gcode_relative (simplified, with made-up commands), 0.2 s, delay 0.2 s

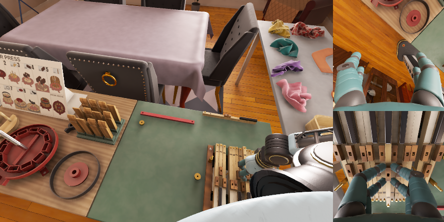R 166 -396 80, -1 1 -100, 59 81 0, 7, tips 19 -12 131, 19 11 131, -19 11 131, -19 -12 131. L 339 407 371, 0 0 -100, 0 -100 0, 112, tips 19 66 131, 19 -66 131, -19 -66 131, -19 66 131. Base. Camera 120 -31 729, 56 -25 -79, -41 -91 0

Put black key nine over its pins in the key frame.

T1 G91 G1 X0.3 Y0.2 Z-6.7 A0.0 B0.0 C0.0 S0.0
